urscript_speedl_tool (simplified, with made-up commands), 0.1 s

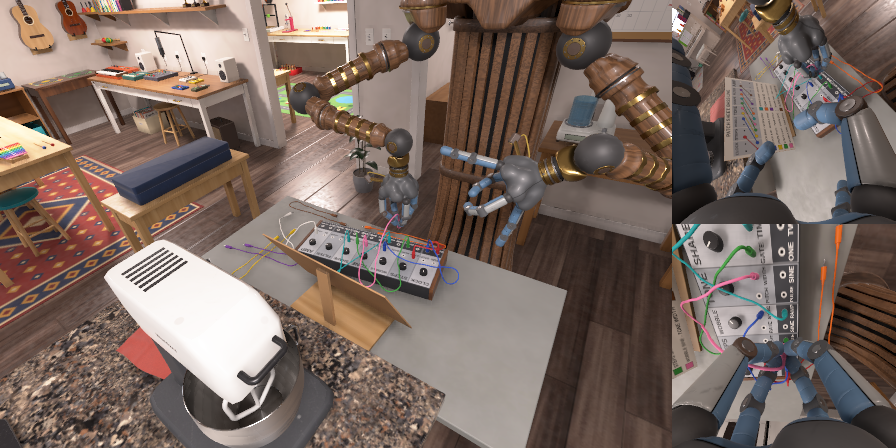R 153 714 966, 2 100 -1, 97 -1 26, 5, tips 0 -13 178, 12 0 179, -1 12 178, -13 0 179. L 294 509 753, -73 57 38, 46 0 89, 44, tips 0 32 163, 146 0 157, 0 -32 163, -145 0 158. Base. Camera 879, -5 59 80, 100 9 0

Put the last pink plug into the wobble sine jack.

right: speedl(in_tool([0.003, -0.001, 0.102, 0.02, 0.01, -0.13]), a=5)
right: rq_move(255)
right: set_thumb([0.000, 0.030, -0.020])
right: set_index([-0.030, 0.000, -0.040])
right: set_middle([0.000, -0.030, -0.040])
right: set_ring([0.030, 0.000, -0.040])
left: speedl(in_tool([0.000, 0.000, 0.000, 0.00, 0.00, 0.00]), a=5)
left: rq_move(198)
left: set_thumb([0.000, 0.000, 0.000])
left: set_index([0.000, 0.000, 0.000])
left: set_middle([0.000, 0.000, 0.000])
left: set_ring([0.000, 0.000, 0.000])
set_base([0.000, 0.000, 0.00])
